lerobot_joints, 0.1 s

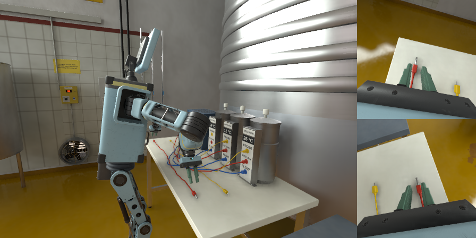R joints 86 58 -119 127 -126 99 -8, 273 -380 77, -4 -57 -82, -100 5 1, 24. L joints 89 81 -121 120 -138 84 -36, 275 535 78, 1 58 -82, 100 -1 0, 24. Torso joints 512. Base. Camera -92 -1095 546, 35 92 -18, 93 -36 1
{"right_j1.pos": 86.4, "right_j2.pos": 57.8, "right_j3.pos": -119.2, "right_j4.pos": 126.9, "right_j5.pos": -126.4, "right_j6.pos": 98.7, "right_j7.pos": -7.9, "right_grip.pos": 22, "left_j1.pos": 89.0, "left_j2.pos": 81.4, "left_j3.pos": -120.6, "left_j4.pos": 120.0, "left_j5.pos": -138.2, "left_j6.pos": 84.2, "left_j7.pos": -35.8, "left_grip.pos": 22, "t1.pos": 512.0, "forward.pos": 0.0, "left.pos": 0.0, "turn_left.pos": 0.0}

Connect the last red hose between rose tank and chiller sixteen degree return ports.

{"right_j1.pos": 84.9, "right_j2.pos": 57.4, "right_j3.pos": -119.8, "right_j4.pos": 125.7, "right_j5.pos": -128.1, "right_j6.pos": 97.3, "right_j7.pos": -7.7, "right_grip.pos": 22, "left_j1.pos": 87.4, "left_j2.pos": 80.2, "left_j3.pos": -121.1, "left_j4.pos": 118.5, "left_j5.pos": -139.1, "left_j6.pos": 82.6, "left_j7.pos": -34.4, "left_grip.pos": 22, "t1.pos": 512.1, "forward.pos": -0.1, "left.pos": 0.0, "turn_left.pos": 0.0}
